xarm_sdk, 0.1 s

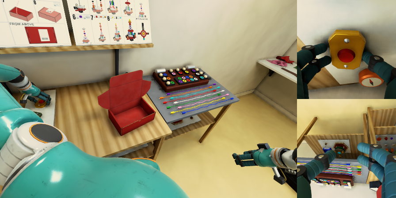R 437 -331 194, 41 21 -89, -68 72 -15, 36, tips 0 -27 145, 12 26 147, -12 26 146. L 353 745 34, 27 7 -96, -38 92 -4, 54, tips 0 34 145, 12 -39 146, -12 -33 146. Base. Camera -3 1 701, 72 19 -66, 38 -91 15
right.set_servo_cartesian([437.0, -331.4, 193.9, -170.7, 26.1, -132.5])
right.set_gripper_position(240)
right.move_thumb(0.0, -26.6, 145.2)
right.move_index(11.5, 26.1, 146.8)
right.move_middle(-11.5, 26.0, 146.2)
left.set_servo_cartesian([353.3, 745.0, 34.0, -177.6, 15.9, -156.8])
left.set_gripper_position(362)
left.move_thumb(0.0, 34.5, 144.7)
left.move_index(11.5, -39.4, 145.8)
left.move_middle(-11.5, -33.3, 145.8)
base.move(0.0, 0.0, 0.0)

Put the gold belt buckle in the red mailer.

right.set_servo_cartesian([437.3, -330.7, 195.1, -170.6, 26.1, -132.5])
right.set_gripper_position(242)
right.move_thumb(0.0, -26.9, 145.3)
right.move_index(11.5, 25.8, 147.2)
right.move_middle(-11.5, 26.4, 146.2)
left.set_servo_cartesian([353.3, 746.3, 35.1, -178.0, 16.0, -157.1])
left.set_gripper_position(229)
left.move_thumb(0.0, 22.8, 142.6)
left.move_index(11.5, -23.2, 145.0)
left.move_middle(-11.5, -22.1, 144.3)
base.move(0.0, 0.2, 0.0)
